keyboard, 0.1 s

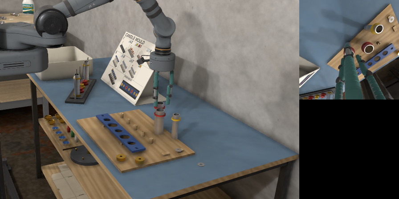R 72 572 1451, 1 100 0, 47 -1 -88, 49. Base. Camera 693, 2 37 93, 100 -5 0

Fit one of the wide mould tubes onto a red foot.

> f2
